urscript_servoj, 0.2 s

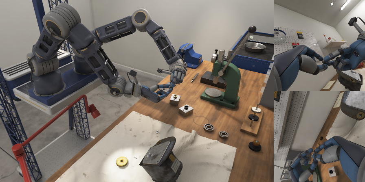R joints 13 43 26 117 -21 -54 115, 799 32 229, 52 83 21, 77 -35 -53, 0, tips 12 32 104, 14 49 105, 5 37 53, -8 35 47. L joints 36 63 39 84 -99 -67 55, 808 47 233, 19 -89 -41, -40 31 -86, 6, tips 13 -26 104, 13 -53 105, 5 -37 60, -8 -34 54. Torso joints 626. Camera 1123 -674 704, -48 70 -54, 83 56 -1
servoj([0.2312, 0.7537, 0.4494, 2.0474, -0.3740, -0.9456, 2.0112]) # right
rq_move(255) # right
set_thumb([0.012, 0.032, 0.104]) # right
set_index([0.014, 0.049, 0.105]) # right
set_middle([0.005, 0.037, 0.053]) # right
set_ring([-0.008, 0.035, 0.047]) # right
servoj([0.6278, 1.1015, 0.6859, 1.4735, -1.7249, -1.1678, 0.9557]) # left
rq_move(235) # left
set_thumb([0.013, -0.026, 0.104]) # left
set_index([0.013, -0.053, 0.105]) # left
set_middle([0.005, -0.037, 0.060]) # left
set_ring([-0.008, -0.034, 0.054]) # left
set_torso([0.626])

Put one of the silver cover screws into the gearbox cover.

servoj([0.2350, 0.7527, 0.4492, 2.0505, -0.3776, -0.9472, 2.0126]) # right
rq_move(254) # right
set_thumb([0.014, 0.042, 0.100]) # right
set_index([0.015, 0.040, 0.101]) # right
set_ring([-0.008, 0.036, 0.047]) # right
rq_move(234) # left
set_ring([-0.008, -0.034, 0.055]) # left
